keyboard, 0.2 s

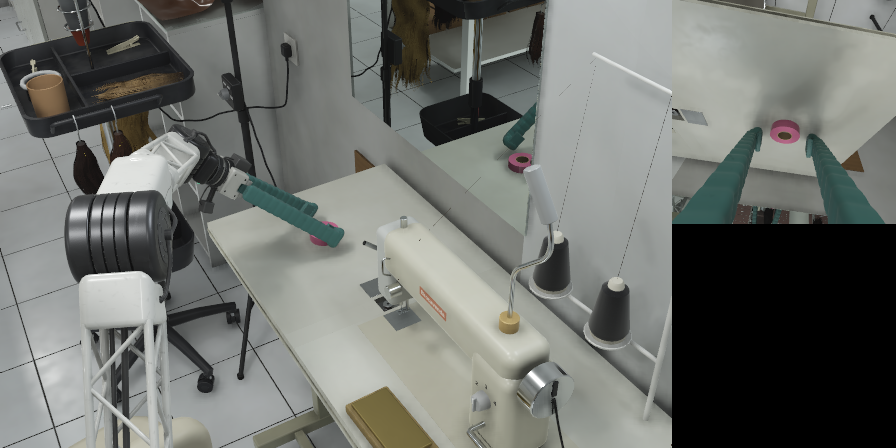R -106 1111 1538, 61 71 35, -50 1 86, 98. Camera 1155, -4 59 81, 100 6 0

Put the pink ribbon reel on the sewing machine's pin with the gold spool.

> d4 f9 w3 x8
